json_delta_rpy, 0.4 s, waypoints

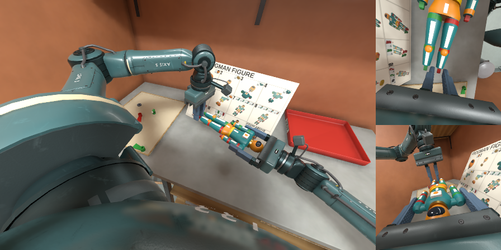R 437 174 156, -10 99 5, 99 10 1, 102. L 403 340 172, 1 1 -100, -99 -11 -1, 20. Base. Head 47 44. Camera 86 60 526, 49 53 -69, 73 -68 0

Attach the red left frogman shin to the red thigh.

{"right": {"position": {"x": -0.1, "y": 0.2, "z": 0.5}, "rotation": {"roll": 0.2, "pitch": 0.0, "yaw": 0.0}, "grip": 0.83}, "left": {"position": {"x": -2.1, "y": 16.1, "z": 16.5}, "rotation": {"roll": 0.2, "pitch": -0.2, "yaw": 2.2}}, "base": {"forward": -0.1, "left": 0.0, "turn_left": 0.0}}
